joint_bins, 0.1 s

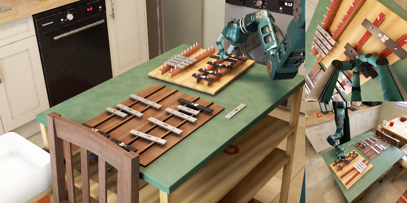R joints 23 33 85 54 -76 127, 642 -85 84, 37 25 -90, -72 -53 -44, 6, tips 0 3 146, 16 10 152, -11 6 153. Torso joints 646. Base. Camera -758 879 802, 80 -36 -48, -43 -90 -5

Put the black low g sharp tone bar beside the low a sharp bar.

128 128 127 128 129 127 0 128 124 129 133 131 130 124 131 131 128 128 128 128
